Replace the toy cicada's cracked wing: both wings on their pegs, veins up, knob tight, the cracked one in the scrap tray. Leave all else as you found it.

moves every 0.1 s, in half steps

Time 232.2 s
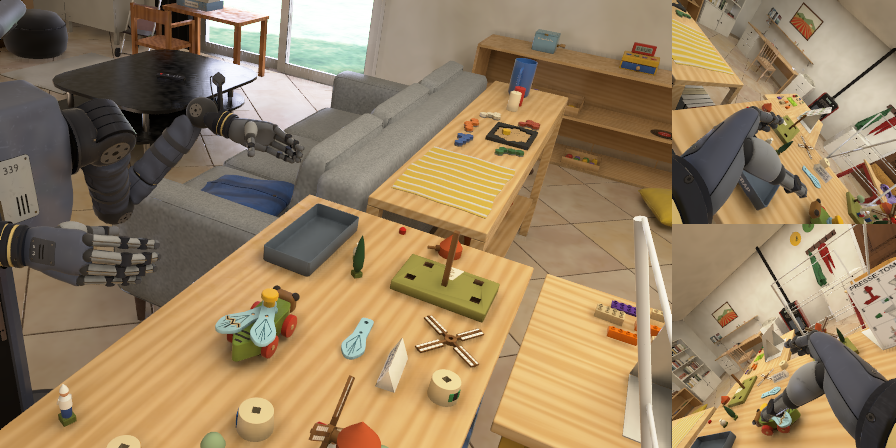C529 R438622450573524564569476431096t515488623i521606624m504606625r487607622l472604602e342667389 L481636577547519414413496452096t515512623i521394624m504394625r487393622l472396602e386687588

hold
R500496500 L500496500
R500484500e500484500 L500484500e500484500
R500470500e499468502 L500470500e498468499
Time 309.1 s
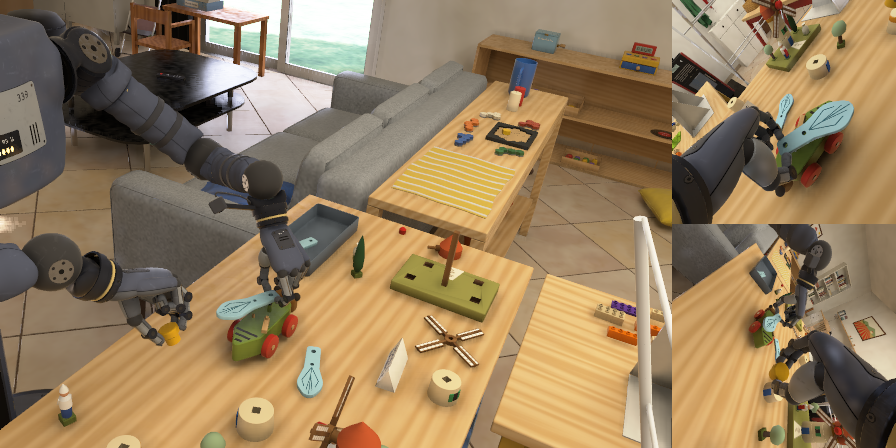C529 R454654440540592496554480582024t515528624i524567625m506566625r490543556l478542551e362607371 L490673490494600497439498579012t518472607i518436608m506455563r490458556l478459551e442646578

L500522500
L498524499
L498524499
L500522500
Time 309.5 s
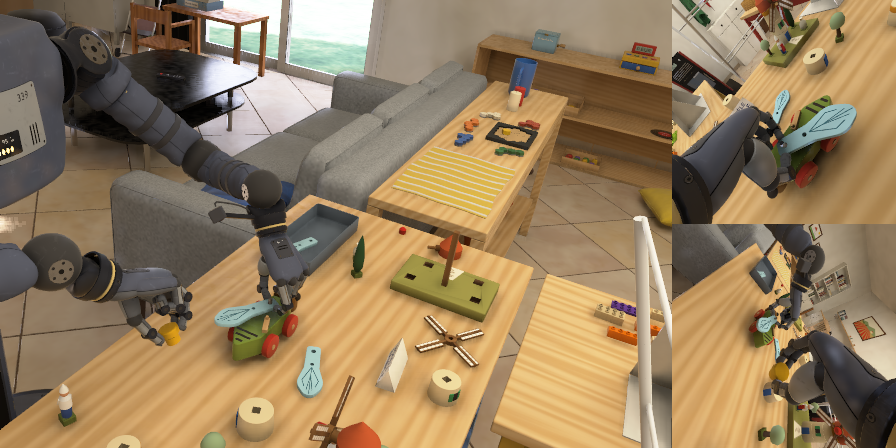C529 R454654440540592496554480582024t515528624i524567625m506566625r490543556l478542551e362607371 L490677490494600498439498579012t516472607i518435608m506454562r490457556l478458551e441647578

L500512500
hold
hold
L499500502500494497500
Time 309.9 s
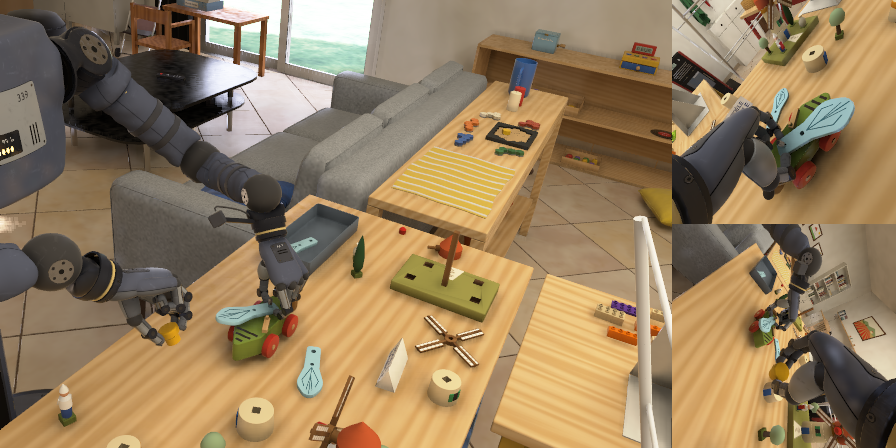C529 R454654440540592496554480582024t515528624i524567625m506566625r490543556l478542551e362607371 L490680490494600497439498579012t516472607i518435608m506454562r490457556l478458551e440648578

L499500502500490497500
L499500502502494494500
L499500502506498492500
L499500502506500492500
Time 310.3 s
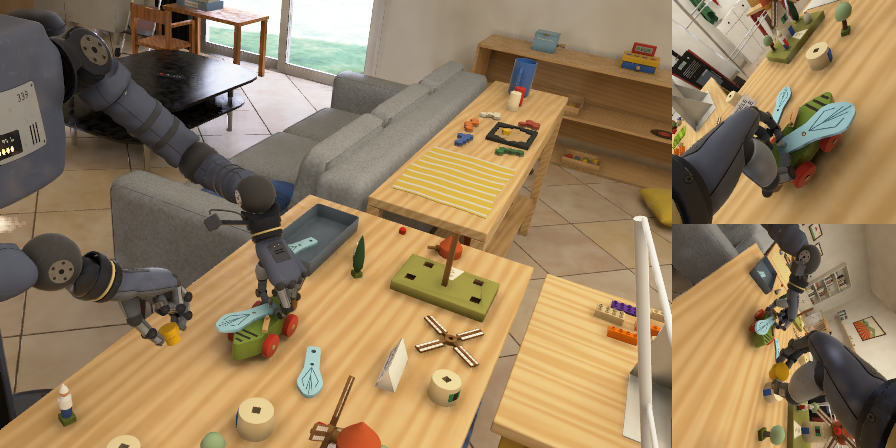C529 R454654440540592496554480582024t515528624i524567625m506566625r490543556l478542551e362607371 L490680490498600499435500576012t516472607i518435608m506454562r490457556l478458551e439649578

L500500500506500492500
L500500500507500490500
L498500499506500492500
Rt503518495 L498500499505500494500
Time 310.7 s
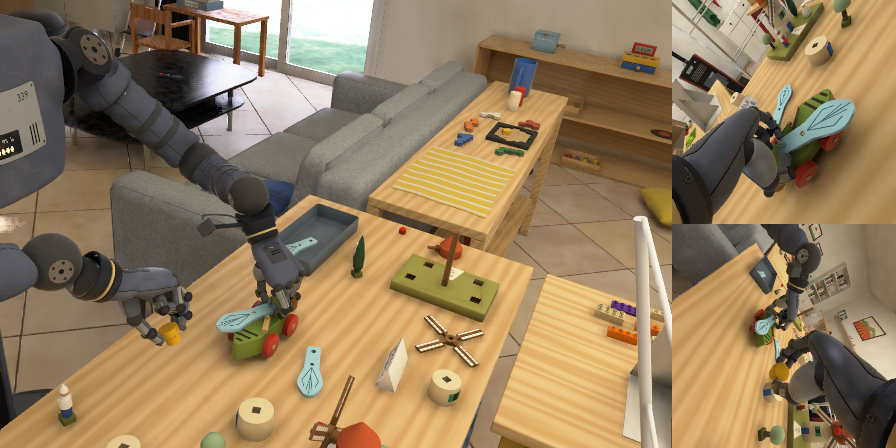C529 R454654440540592496554480582024t515528624i524567625m506566625r490543556l478542551e362607371 L490680490505600504435500576012t516472607i518435608m506454562r490457556l478458551e439649578

L500500500505500496500
hold
hold
hold
Lt501494498i501507497
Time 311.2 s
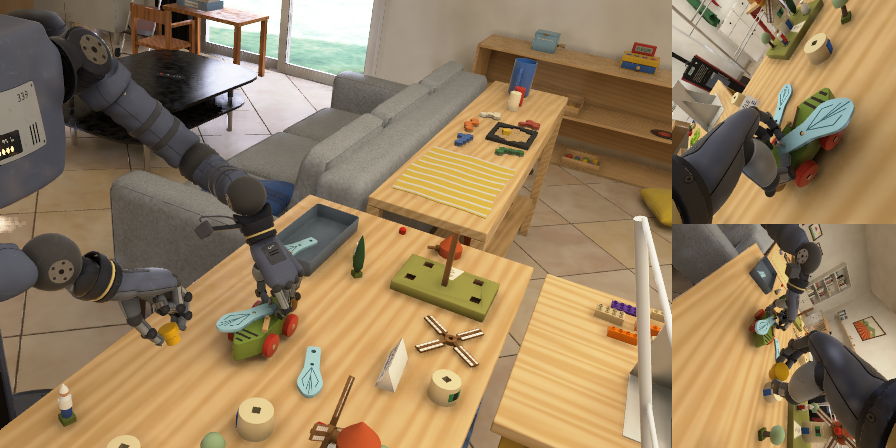C529 R454654440540592496554480582024t516528624i524567625m506565625r490543556l478542551e362607371 L490680490506600506435499576012t516472607i518435608m506454562r490457556l478458551e440649577

Lt499500500i500501500
Lt500502500i500499500
Lt500503500i500497500
Lt500504501i500496500
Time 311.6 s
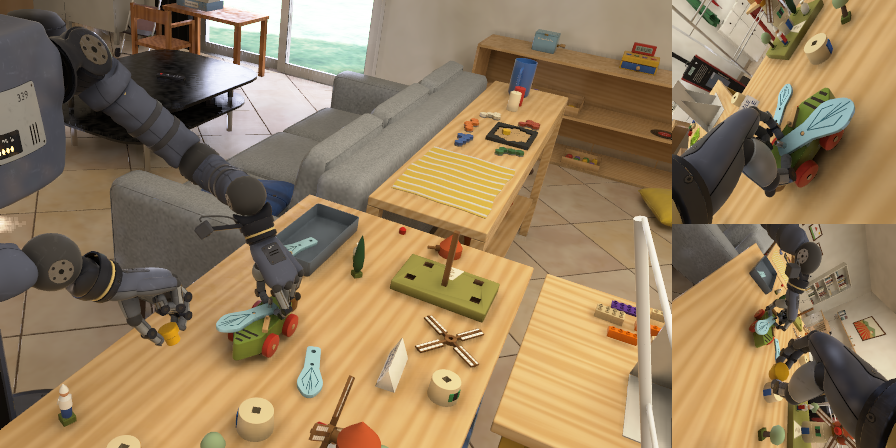C529 R454654440540592496554480582024t516528624i524567625m506565625r490543556l478542551e362607371 L490680490506600506435500576015t516474607i518434608m506454562r490457556l478458551e440649577

L500498500t499506500i499493500m500501503r500501502l500501501
L500480500t500503500i499493500m500502507r500502504l501503503
L500458500500498500500t501502499m500502507r500501503l500501504
Rt501518494 L505450496497490500500t501500499i500499499m500501507r500501506l500501503
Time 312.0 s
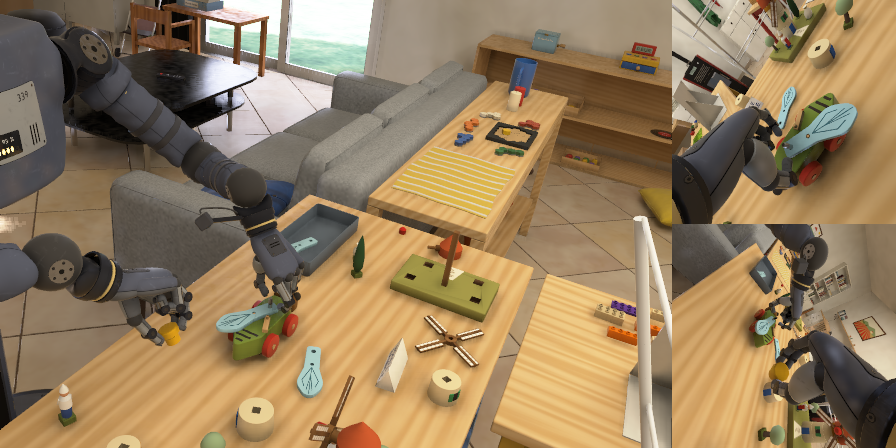C529 R454654440540592496554480582024t516528624i524567625m506565625r490543556l478542551e362607371 L490674490506600506434500575022t516479607i517426608m506457569r490459560l478460554e441648577

L513454487497482500500i500501500m500500505l500499504
L530472470499474502500m500500504r500501505l501501504
L547488455497468500500r500500502l501501504
L554498448496466502500r500500502
